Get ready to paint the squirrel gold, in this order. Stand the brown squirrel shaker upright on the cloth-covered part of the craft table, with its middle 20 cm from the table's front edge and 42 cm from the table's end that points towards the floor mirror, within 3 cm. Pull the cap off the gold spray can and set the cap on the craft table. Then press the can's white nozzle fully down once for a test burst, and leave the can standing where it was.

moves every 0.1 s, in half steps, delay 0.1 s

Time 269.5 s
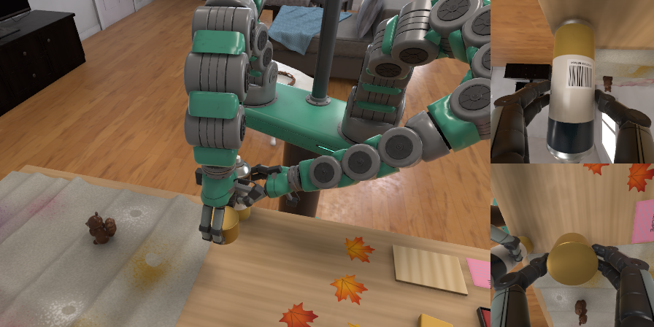C539 R488634363500600501468501405055t500463645i512536646m488535646e495538421 L496647406416547528468500405059t500538645i512462646m488463646e603575380

R500598500
R501592502
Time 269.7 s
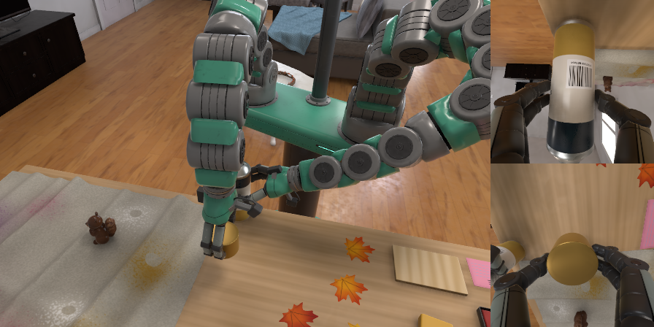C539 R488646363501600501468501405055t500463645i512536646m488535646e495545418 L496647406416547528468500405059t500538645i512462646m488463646e603575380

R501574502
R500556500
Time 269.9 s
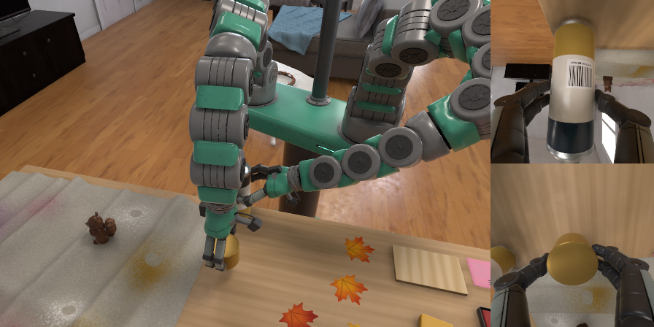C539 R488655363501600501468501405055t500463645i512536646m488535646e495550416 L496647406416547528468500405059t500538645i512462646m488463646e603575380

R498540501
R498528501
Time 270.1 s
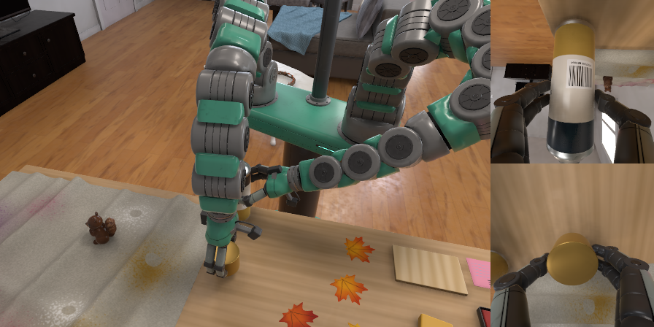C539 R488661363500600501468501405055t500463645i512536646m488535646e495555414 L496647406416547528468500405059t500538645i512462646m488463646e603575380

R500522500
R500518500
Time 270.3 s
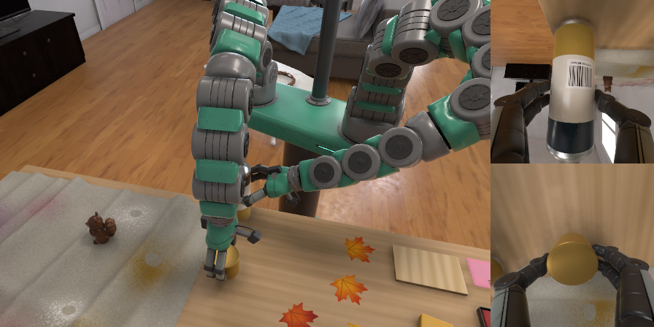C539 R488663363500600500468500405055t500463645i512536646m488535646e495556414 L496647406416547528468500405059t500538645i512462646m488463646e603575380

R498510501
hold
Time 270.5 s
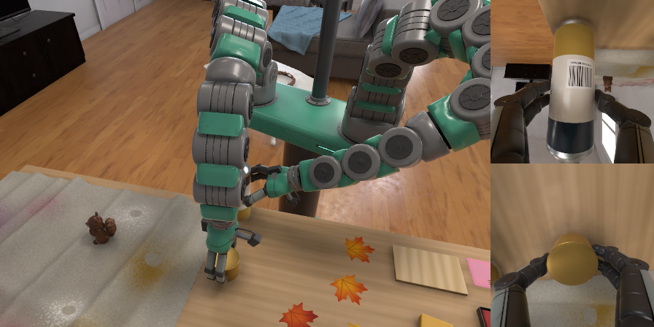C539 R488665363500600500468500405055t500463645i512536646m488535646e495558413 L496647406416547528468500405059t500538645i512462646m488463646e603575380

hold
R501502502
Rt500521496i500482497m500483497
Rt500507499i500494499m500494499
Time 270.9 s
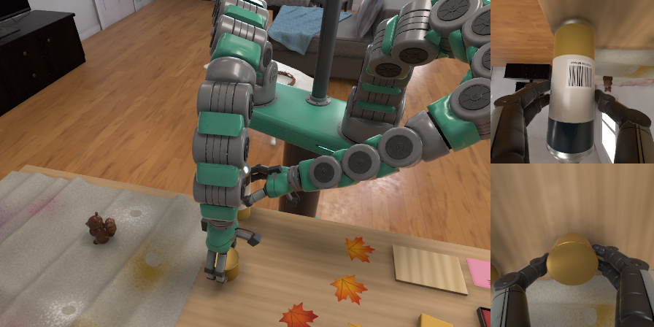C539 R488665363500600500468500405055t500463645i512536646m488535646e495557413 L496647406416547528468500405059t500538645i512462646m488463646e603575380

R500502500t500499500i500501500m500501500
Rt500499500i500501500m500501500
Rt500499500i500501500m500501500
Rt500498500i500502500m500502500
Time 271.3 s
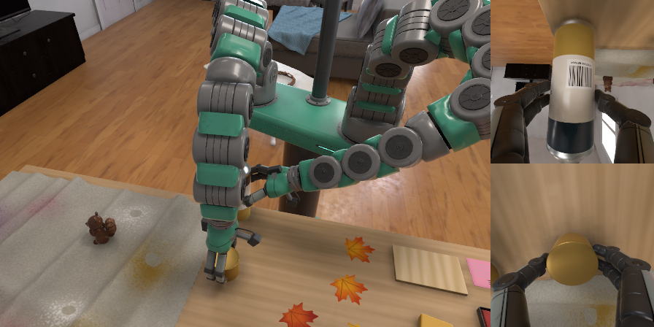C539 R488665363500600500468500405060t500460645i512538646m488537646e495557413 L496647406416547528468500405059t500538645i512462646m488463646e603575380

Rt500495500i500505500m500506500
Rt500493500i500507500m500508500
Rt500496500i500505500m500506500
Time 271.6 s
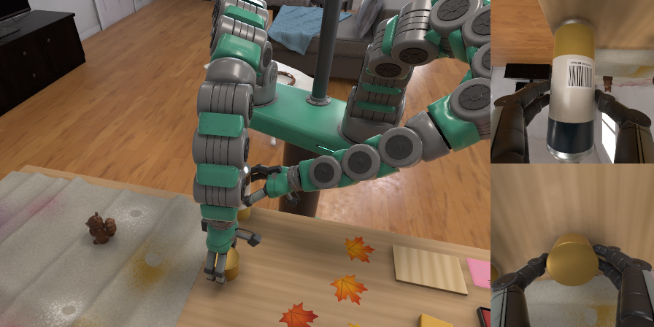C539 R488665363500600500468500405063t500459645i512539646m488539646e495558413 L496647406416547528468500405059t500538645i512462646m488463646e603575380

Rm500502500
R500496500t500498500i500503500m500502500
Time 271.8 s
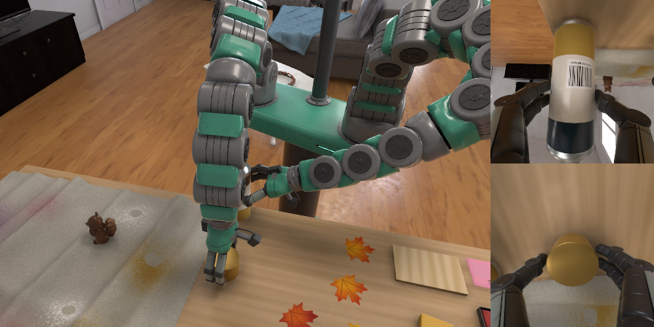C539 R488665363500600500468500405072t500454645i512544646m488544646e495558413 L496647406416547528468500405059t500538645i512462646m488463646e603575380

R500482500t500497500i500503500m500503500
R500466500
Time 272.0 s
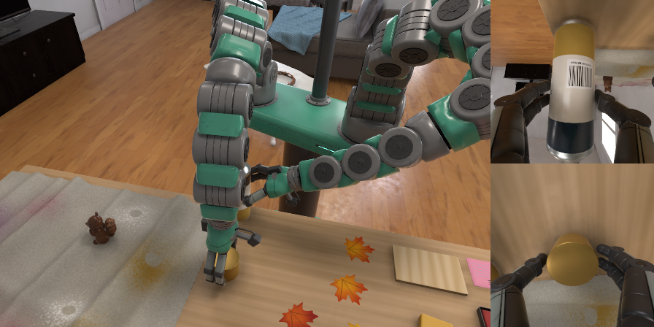C539 R488665363500600500468500405073t500454645i512544646m488544646e495557413 L496647406416547528468500405059t500538645i512462646m488463646e603575380

R500444500
R500426500
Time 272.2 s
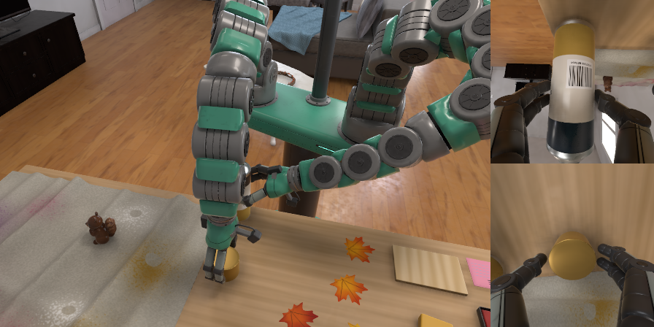C539 R488661363500600500468500405077t500452645i512546646m488546647e496555414 L496647406416547528468500405059t500538645i512462646m488463646e603575380

R500412500
R500406500
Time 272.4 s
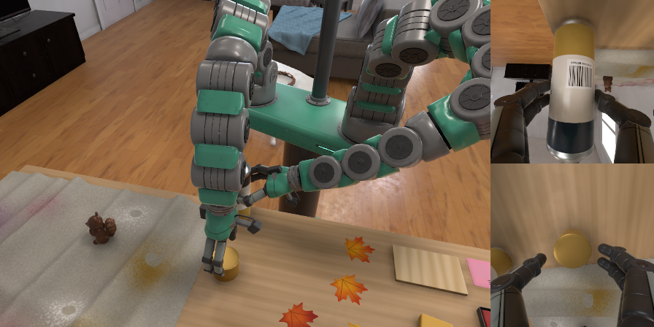C539 R488653363500600500468500405078t500452645i512547646m488547646e496550416 L496647406416547528468500405059t500538645i512462646m488463646e603575380

R501402502
R500402504
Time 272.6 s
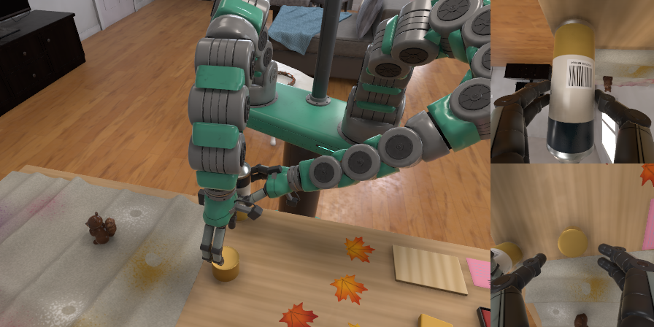C539 R488643363500600500468500405078t500452645i512547646m488547646e496543419 L496647406416547528468500405059t500538645i512462646m488463646e603575380

R501404516
R503410531
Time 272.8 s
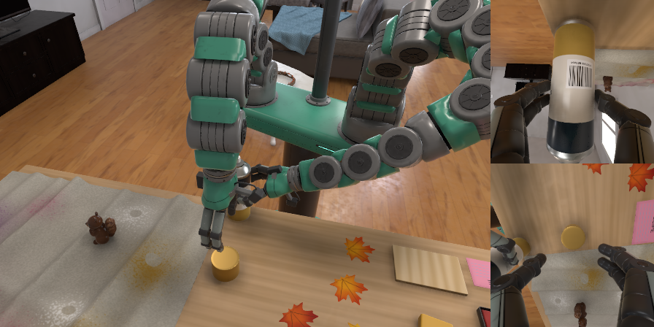C539 R488632363500600499468499405078t500452645i512547646m488547646e496537422 L496647406416547528468500405059t500538645i512462646m488463646e603575380

R505426549
R505444561
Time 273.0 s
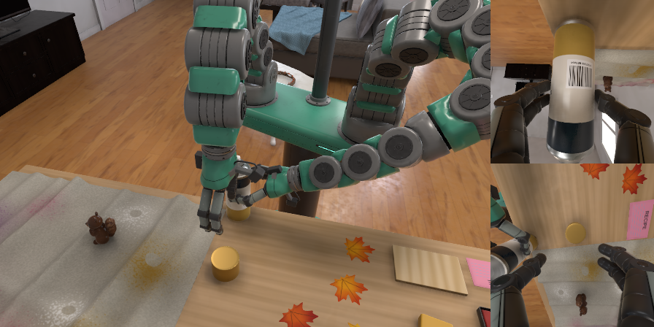C539 R488622367500600499468499405078t500452645i512547646m488547646e497530426 L496647406416547528468500405059t500538645i512462646m488463646e603575380

R506462570e535458559
R506478577
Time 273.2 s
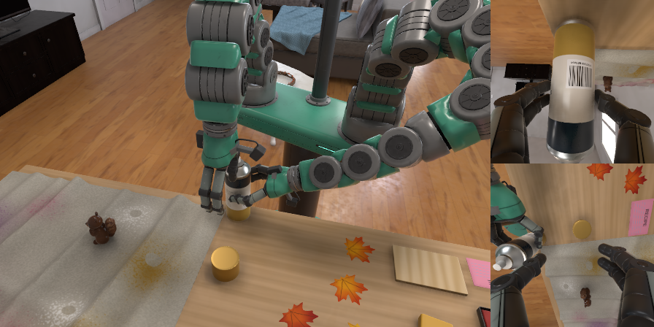C539 R489615373500600499468499405078t500452645i512547646m488547646e500524433 L496647406416547528468500405059t500538645i512462646m488463646e603575380

R506490577
R508500573
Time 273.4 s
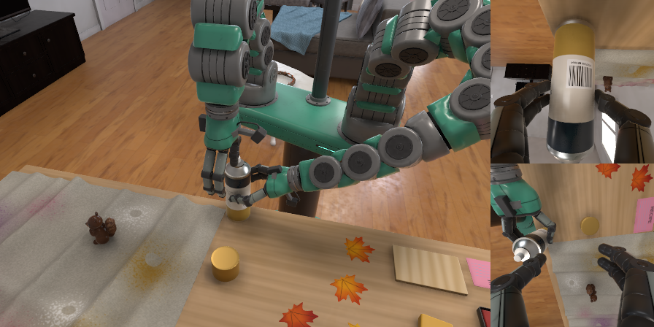C539 R489612382500600499468499405078t500452645i512547646m488547646e504520440 L496647406416547528468500405059t500538645i512462646m488463646e603575380

R506502558
R503504538
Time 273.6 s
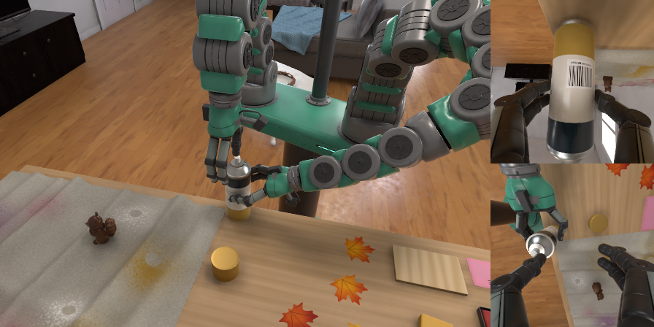C539 R490612390500600499468499405078t500452645i512547646m488547646e507517446 L496647406416547528468500405059t500538645i512462646m488463646e603575380

R500502519
hold
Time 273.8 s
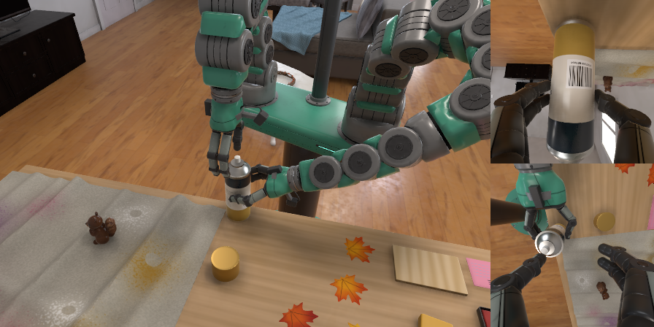C539 R490613394500600499468499405078t500452645i512547646m488547646e509516449 L496647406416547528468500405059t500538645i512462646m488463646e603575380

hold
R500508500
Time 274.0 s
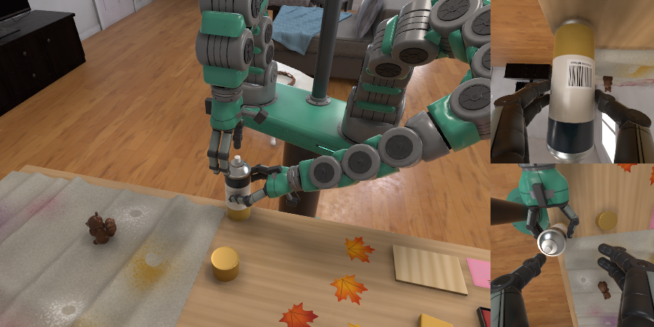C539 R490613395500600500468500405078t500452645i512547646m488547646e509516449 L496647406416547528468500405059t500538645i512462646m488463646e603575380

R500514500
R500516500
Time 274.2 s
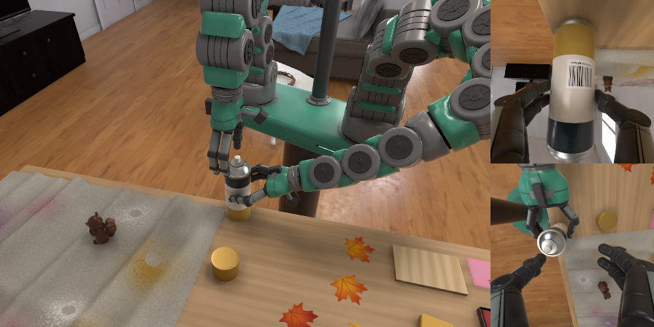C539 R490613395500600500468500405078t500452645i512547646m488547646e509516449 L496647406416547528468500405059t500538645i512462646m488463646e603575380

R500512500
R500506500
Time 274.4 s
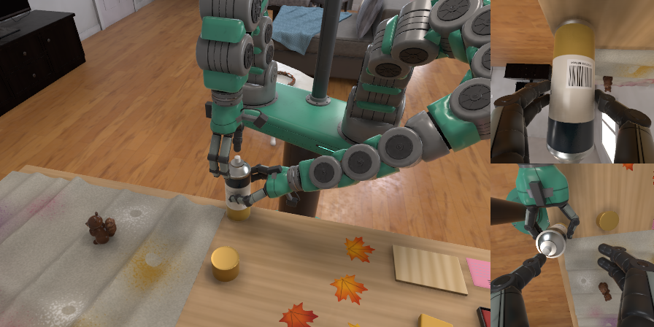C539 R490615395500600500468500405078t500452645i512547646m488547646e509517448 L496647406416547528468500405059t500538645i512462646m488463646e603575380

R500502500
hold
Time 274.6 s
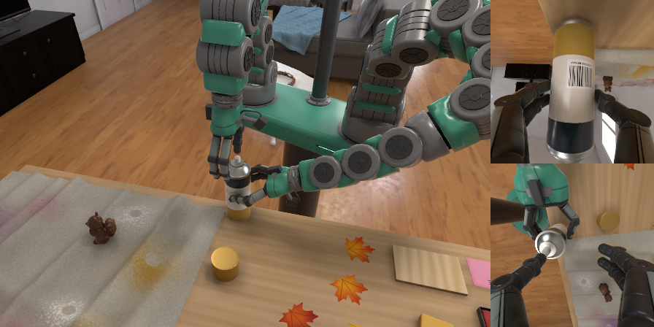C539 R490616395500600500468500405078t500452645i512547646m488547646e509517448 L496647406416547528468500405059t500538645i512462646m488463646e603575380

hold
R500506500
R502514499
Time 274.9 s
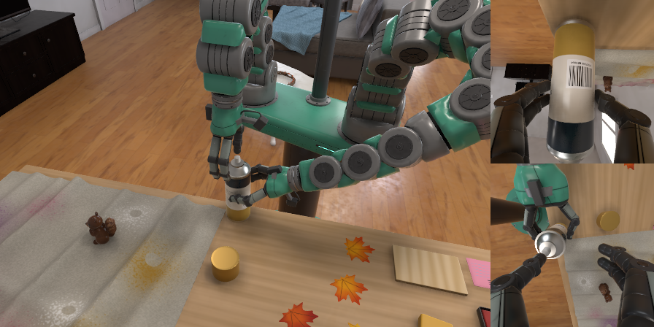C539 R490616395500600500468500405078t500452645i512547646m488547646e509517448 L496647406416547528468500405059t500538645i512462646m488463646e603575380

R502516499
R500514500
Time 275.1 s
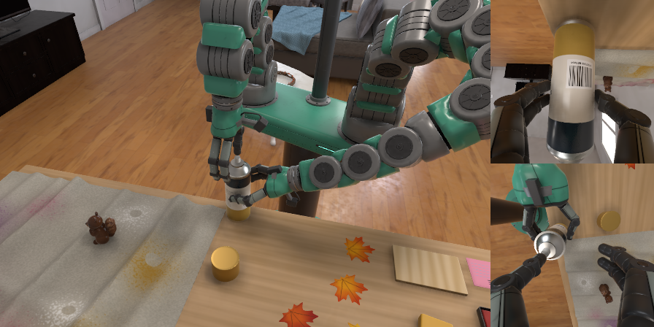C539 R491618395500600500468500405078t500452645i512547646m488547646e509518447 L496647406416547528468500405059t500538645i512462646m488463646e603575380

R498514501
R498518501t500501501
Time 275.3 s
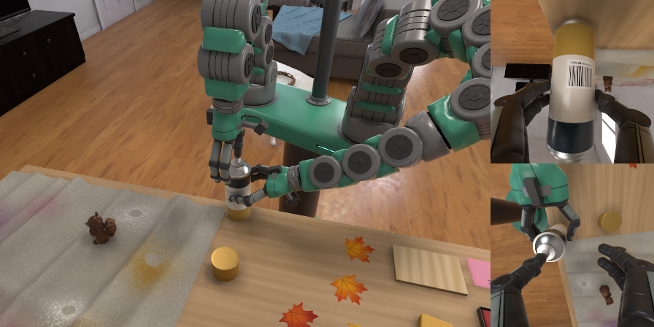C539 R491619395500600500468501405078t500451645i512547646m488547646e509519447 L496647406416547528468500405059t500538645i512462646m488463646e603575380

R500520500
R499520498
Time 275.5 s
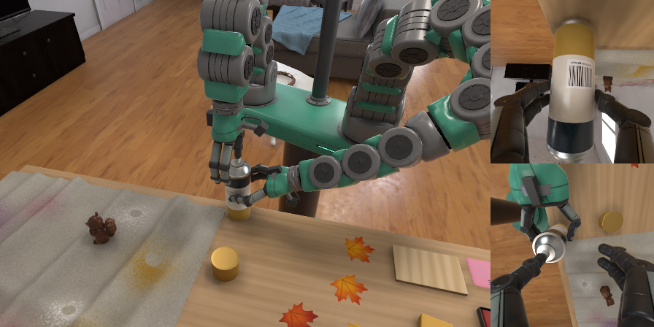C539 R491620395501600501468501405078t500451645i512547646m488547646e509519446 L496647406416547528468500405059t500538645i512462646m488463646e603575380

R500500500500500500500
hold
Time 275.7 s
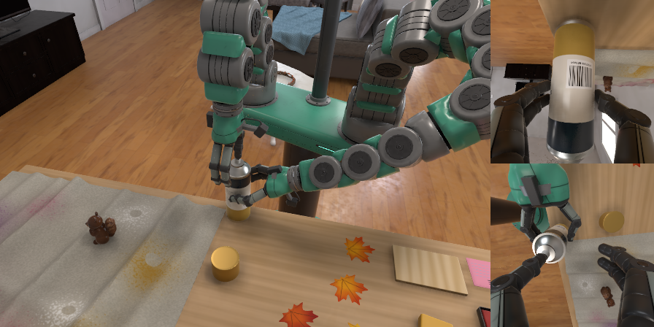C539 R491620395501600502468502405078t500451645i512547646m488547646e509519446 L496647406416547528468500405059t500538645i512462646m488463646e603575380

Rt500501501
Rt500502501
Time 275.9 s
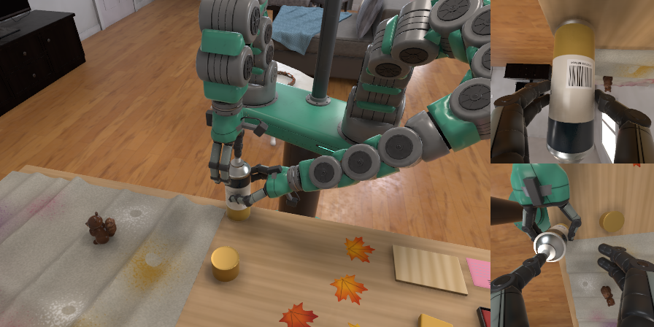C539 R491620395501600503468503405078t500451645i512547646m488547646e508519446 L496647406416547528468500405059t500538645i512462646m488463646e603575380

hold
Rt500501501i500501500
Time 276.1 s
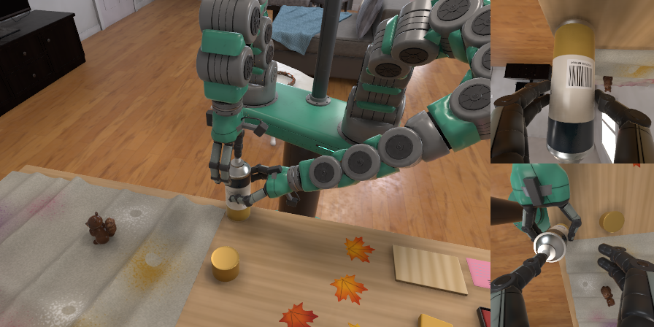C539 R491620395501600502468503405078t500452646i512547646m488547646e508519446 L496647406416547528468500405059t500538645i512462646m488463646e603575380

R500496500t500494500i500507500m500506500
R500482500t500487500i500512500m500512500 Lt500473493i500523495m500523495
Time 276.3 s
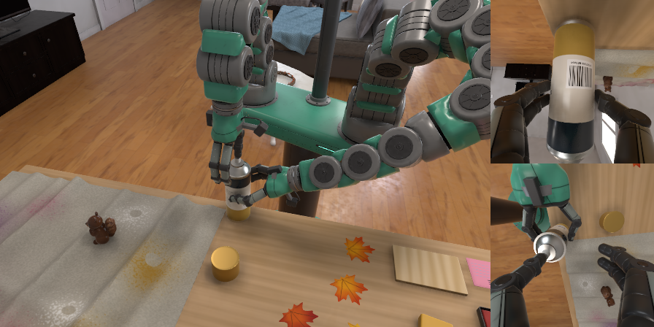C539 R491619395501600503468503405078t500452646i512547646m488547646e508519446 L496647406416547528468500405059t500538645i512462646m488463646e603575380

R497462502t500480499i500516500m500517500 Lt500487498i500511499m500511499
R490440504t500482499i500518500m500518500 Lt500501500i500500501m500500501
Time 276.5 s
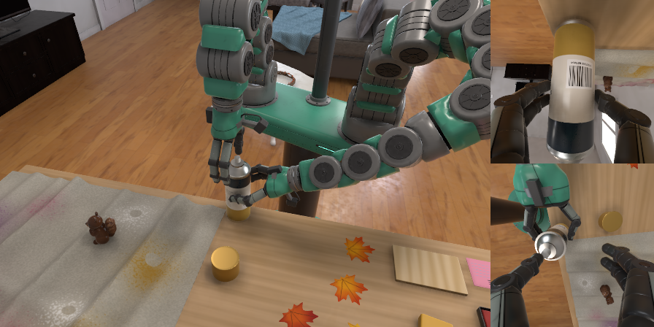C539 R491617395501600502468502405094t500444646i512555647m488554647e509518447 L496647406416547528468500405059t500538645i512462646m488463646e603575380

R476440508t500484499i500517500m500514500 Li500499500m500499500
R461454513t500490500m500511500 Lt500501500i500499500m500499500
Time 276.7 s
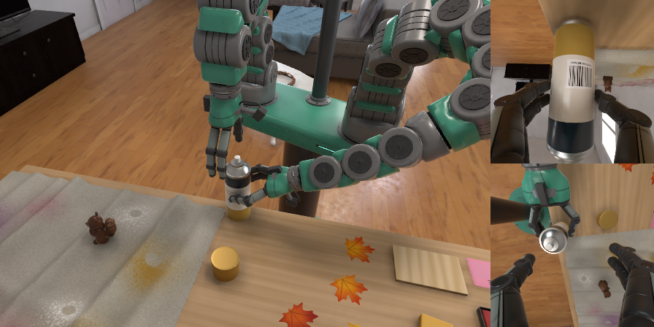C539 R489609395501600501468501405117t500432645i512566647m488566647e508515449 L496647406416547528468500405062t500540645i512461647m488461647e603575380

R448468519t500495500 Lt500501500i500498500m500498500
R443480519 Lt500503500i500497500m500497500
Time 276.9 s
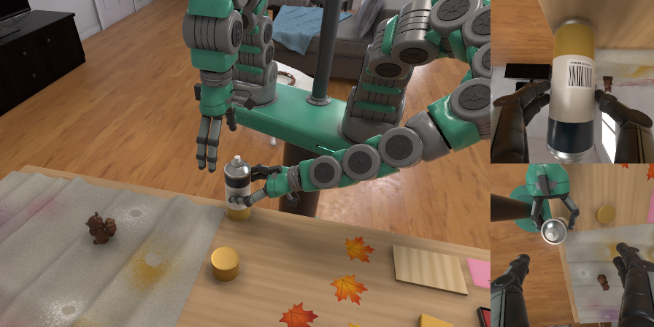C539 R484605397501600501468501405126t500425645i512574647m488573647e505512451 L496647406416547528468500405064t500541645i512460647m488460647e603575380

R439486519 L508496497t500509500i500491500m500491500
R441488518 L519488493t500514500i500486500m500487500
